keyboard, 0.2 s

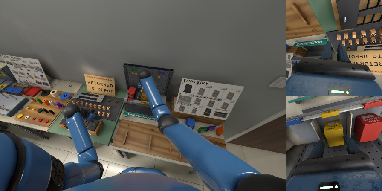R 20 658 565, 5 97 25, -98 0 20, 68. L -325 709 372, 26 91 33, -80 1 60, 24. Base. Camera 925, 0 78 62, 100 0 0

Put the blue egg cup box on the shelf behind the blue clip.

R> d20 r21 s11 i1 q1
